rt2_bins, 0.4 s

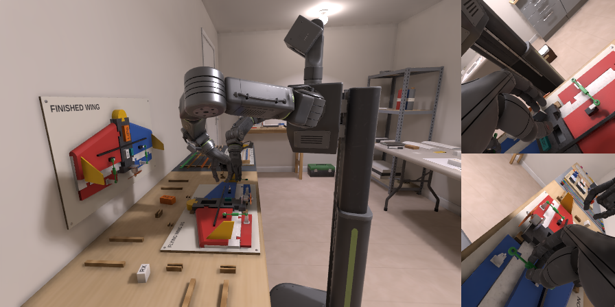R 346 11 90, 0 -1 -100, -30 96 -1, 4, tips 13 31 105, 20 48 105, 6 48 105, -8 35 50, -18 35 45. L 344 201 152, 0 0 -100, 97 25 0, 22, tips 13 -22 104, 20 -56 105, 6 -56 105, -8 -34 55, -18 -33 50. Base. Camera 51 915 426, 33 -92 -23, -94 -33 -3

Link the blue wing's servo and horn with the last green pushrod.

0 128 130 120 128 128 128 255 128 128 128 128 128 128 128 128 128 128 128 128 128 128 128 128 128 128 128 128 128 186 128 128 128 128 128 128 128 128 128 128 128 128 128 128 128 128 128 128
